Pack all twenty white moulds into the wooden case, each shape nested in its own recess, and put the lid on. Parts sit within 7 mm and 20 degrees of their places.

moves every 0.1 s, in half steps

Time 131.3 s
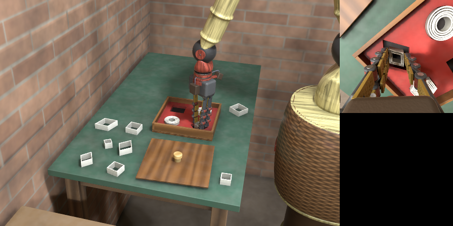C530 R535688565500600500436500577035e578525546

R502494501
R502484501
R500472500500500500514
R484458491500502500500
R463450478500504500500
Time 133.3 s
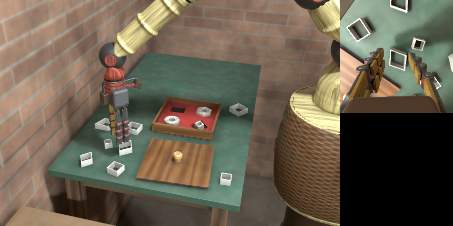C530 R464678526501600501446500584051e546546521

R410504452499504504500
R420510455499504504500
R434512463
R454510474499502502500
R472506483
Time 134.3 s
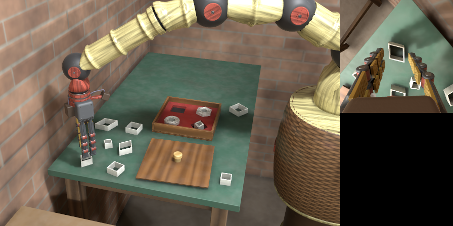C530 R439682512500600500449500586051e535567514

R502504501
R502510501
R504520501
R504528501
R504528501
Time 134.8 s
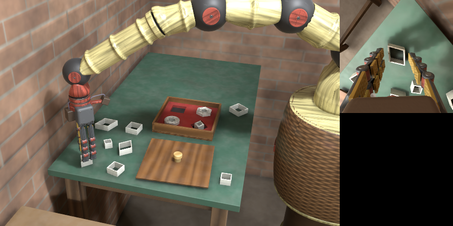C530 R439687512500600500449500586051e534570514

R503518503
R503504503
hold
R504496499
R504496499500500500481
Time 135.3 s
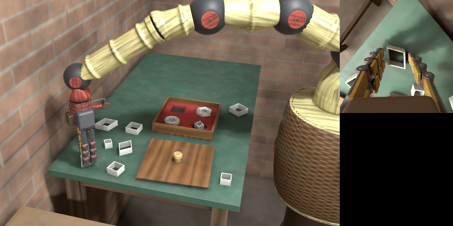C530 R439690512500600500449500586051e533572514

hold
hold
hold
hold
hold
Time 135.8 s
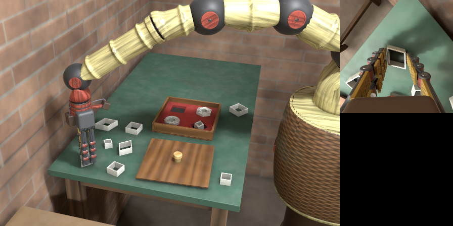C530 R439690512500600500449500586038e533572514

hold
R502496501499500502492
R502494501
R504484501
R503468503
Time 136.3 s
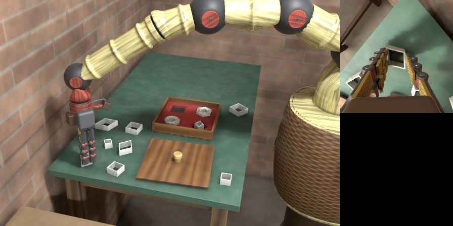C530 R439690512500600500449500586036e534571514

R510444507
R524426511500498500500
R553434526500496500500
R581458543499496498500
R599482553499496498500
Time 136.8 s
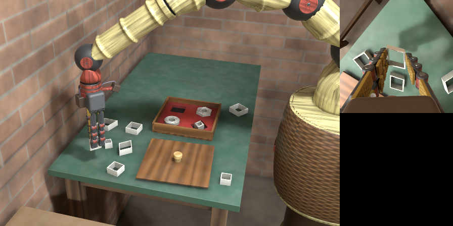C530 R446676516499600500447499585036e541553518

R599490553501496498500
R601496553501496498500
R601498553501496498500
R601498553501496498500
R599496553501496498500
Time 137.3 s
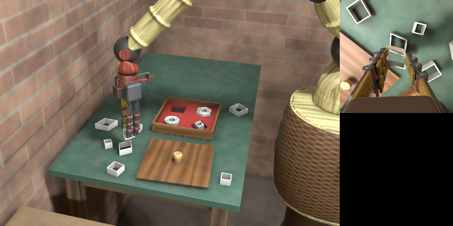C530 R475675532499600500444499583036e555535525

R599496553501496498500
R601496553501496498500
R601496553501496498500
R599496553501496498500
R599498553501496498500
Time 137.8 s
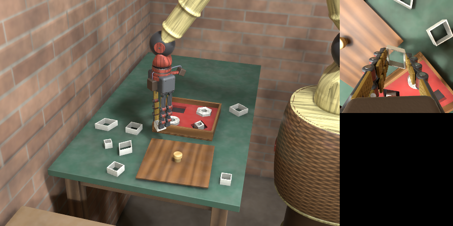C530 R501675547499600500441499581036e568525533

R598498555501496498500
R600500555501496498500
R599504553501496498500
R591508546501496498500
R576510540
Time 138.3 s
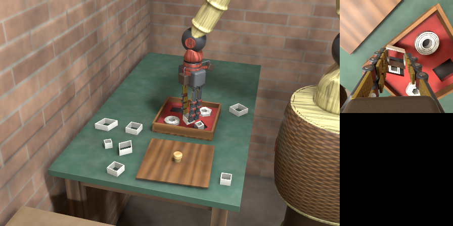C530 R525676559499600499438500578036e580519540

R553510531501498498500
R535508521
R518506510
R508500502
hold
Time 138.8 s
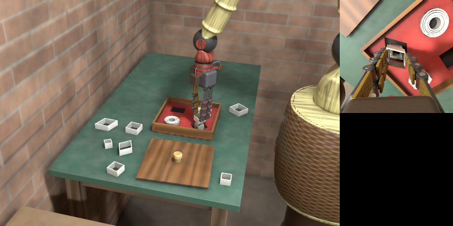C530 R535679565500600499437500578036e583519544

hold
hold
R502500501500498500500
R500506500
R500508500
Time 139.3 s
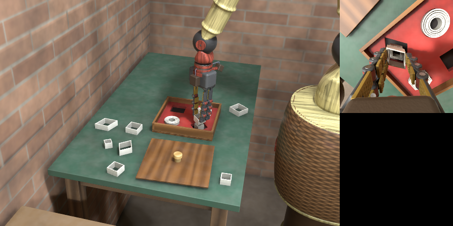C530 R535680565500600500436500577036e582519544

R502508501
R502506501
R502506499
R502508501
R502508501
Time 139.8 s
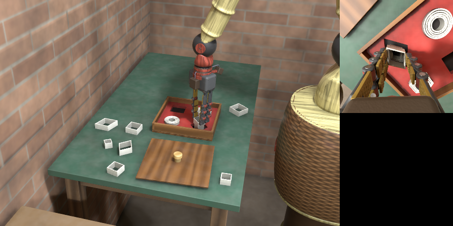C530 R535683565500600500436500577036e581521545

R502508501
R504508501
R504508501
R502506501
R502506501
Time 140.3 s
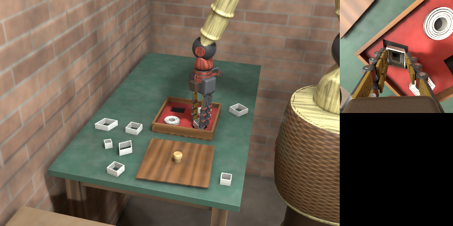C530 R535686565500600500436500577036e579523545

R502508501
R502508501
R502508501
hold
hold
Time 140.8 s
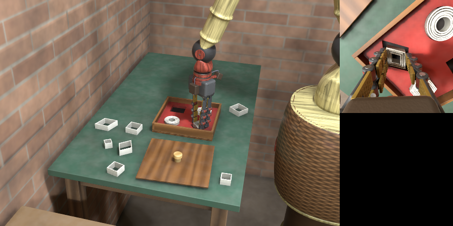C530 R535688565500600500436500577036e578525546

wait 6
R502498501500500500510
R502498501500500500506
hold
hold
R502494499
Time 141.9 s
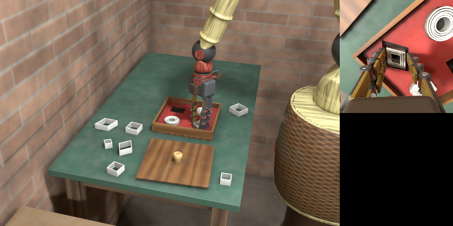C530 R535688566500600500436500577043e577525546

R502482499
R499466498500502500515
R480452490500504500500
R457450477500506500500
R429466464500508500500
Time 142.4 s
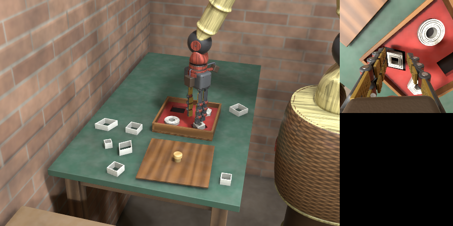C530 R529679562500600500439500579043e580520542

R414486453500508500500
R407496449500508500500
R407496449500510500500
R408496451499510502500
R408496451499508502500
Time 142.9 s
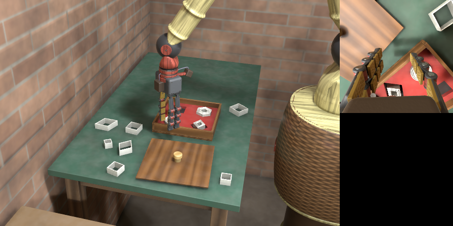C530 R503678548501600501446500584057e568526534

R408496451498508501500
R408498451498510501500
R408502451499510504500
R412508453499508504500
R423510458499508502500
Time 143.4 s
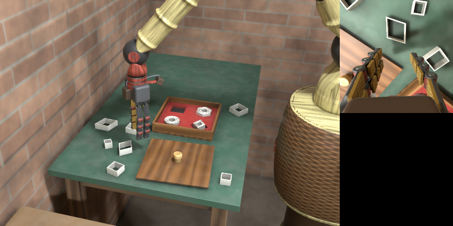C530 R480679536501600500453500588057e555536527

R437512466499506502500
R458510479499504502500
R477506487
R491500495
hold
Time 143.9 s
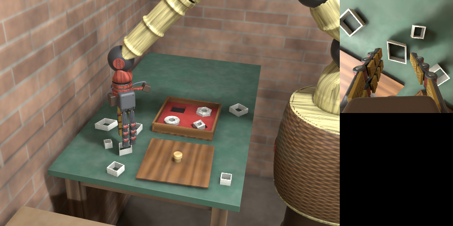C530 R469682530501600500456500590057e549544524

hold
hold
hold
R502498501
R502504501
R502514501
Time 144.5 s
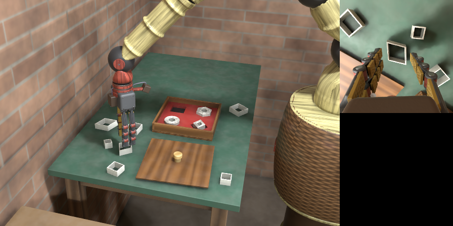C530 R469683530500600500456500590057e549544524

R503524503
R503530503
R502524501
R502514501
R504506501
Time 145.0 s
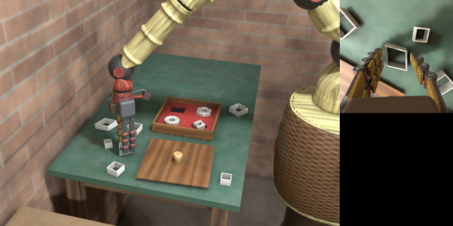C530 R469690530500600500456500590057e546548524

R504500501
hold
R502496501500500500481
hold
hold
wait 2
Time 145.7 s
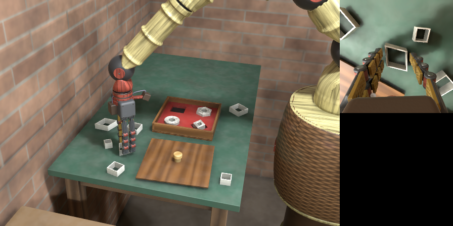C530 R469690530500600500456500590055e546549524

hold
hold
hold
R504494501
R504482501499500502492
R504464501
